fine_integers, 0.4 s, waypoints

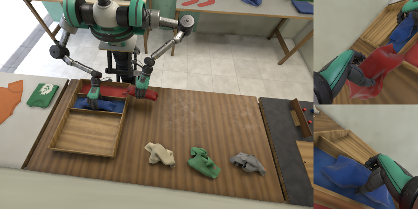R 496 -54 52, 39 0 -92, 92 0 39, 68, tips 17 -9 123, 22 73 126, 4 73 126, -13 73 123, -28 66 109. L 408 256 146, 11 -3 -99, -95 30 -11, 70, tips 18 -2 125, 21 -92 128, 4 -84 127, -13 -82 121, -28 -84 109. Base. Camera 930 423 962, -47 -5 -88, -11 99 1
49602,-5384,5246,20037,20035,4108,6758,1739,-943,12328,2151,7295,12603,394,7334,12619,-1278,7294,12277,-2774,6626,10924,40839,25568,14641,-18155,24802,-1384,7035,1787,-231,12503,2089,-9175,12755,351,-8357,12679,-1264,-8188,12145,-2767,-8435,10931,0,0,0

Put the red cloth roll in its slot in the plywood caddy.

49325,-5357,5026,20188,20183,3894,5257,1591,1985,12602,2098,5905,12302,419,6493,12387,-1216,6649,12132,-2761,6652,10922,40818,25566,14691,-18153,24799,-1386,5554,1626,-2233,12477,2094,-9179,12753,448,-6746,12324,-1264,-8306,12145,-2771,-8476,10930,7,-5,2
